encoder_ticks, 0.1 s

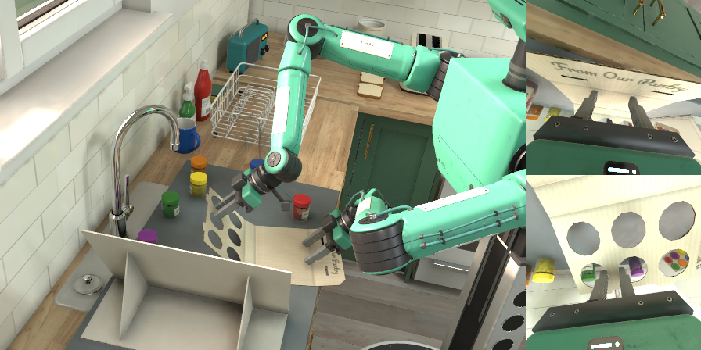R joints 100 23 -128 101 -138 62 -66, 689 -135 126, 68 -14 -72, 20 98 0, 21. L joints 78 7 -121 115 23 -83 116, 464 -55 41, 66 -13 -74, 20 98 0, 59. Torso joints 778. Base. Camera 935 1099 1071, -23 -81 -55, -97 21 9
3186,2309,588,3199,478,2759,1293,21,2941,2131,672,3360,2308,1106,3372,59,778,0,0,2048

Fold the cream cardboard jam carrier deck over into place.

3174,2310,607,3136,598,2704,1183,9,2936,2132,669,3351,2309,1116,3370,59,777,0,0,2048
